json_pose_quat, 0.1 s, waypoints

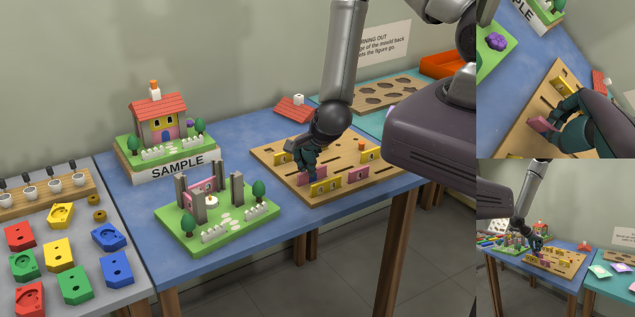R 427 -15 36, -6 -19 -98, 97 -25 -1, 4, tips 15 37 125, 24 55 126, 6 56 125, -10 40 64, -21 39 58. Base. Camera -181 748 671, 64 -56 -52, -67 -74 -4
{"arm": {"position": [0.427, -0.015, 0.036], "rotation": [0.058, 0.785, 0.611, -0.083], "gripper": 0.004, "thumb": [0.015, 0.037, 0.125], "index": [0.024, 0.055, 0.126], "middle": [0.006, 0.056, 0.125], "ring": [-0.010, 0.040, 0.064], "little": [-0.021, 0.039, 0.058]}, "base": [0.000, 0.000, 0.000]}

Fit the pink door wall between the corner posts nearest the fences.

{"arm": {"position": [0.428, -0.011, 0.071], "rotation": [0.064, 0.785, 0.610, -0.083], "gripper": 0.000, "thumb": [0.016, 0.046, 0.122], "index": [0.023, 0.050, 0.124], "middle": [0.006, 0.054, 0.124], "ring": [-0.010, 0.040, 0.060], "little": [-0.020, 0.039, 0.056]}, "base": [0.000, 0.001, 0.000]}
